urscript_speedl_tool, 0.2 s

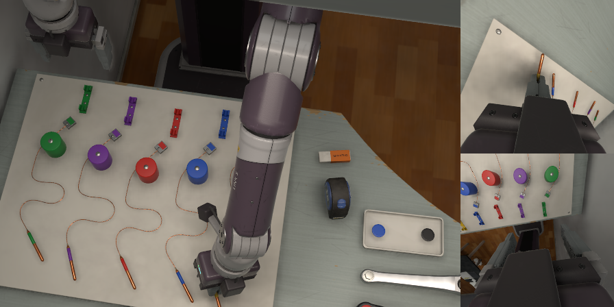R -260 916 512, 0 100 0, -99 0 14, 94. L -25 1089 147, -22 96 -20, -93 -26 -24, 5. Base. Camera 1117, 0 94 34, 100 0 0

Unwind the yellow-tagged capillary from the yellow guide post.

speedl(in_tool([0.000, 0.000, 0.000, 0.00, 0.00, 0.00]), a=5) # right
rq_move(0) # right
speedl(in_tool([-0.004, -0.014, 0.037, 0.00, 0.00, 0.00]), a=5) # left
rq_move(254) # left
set_base([0.000, 0.000, 0.00])
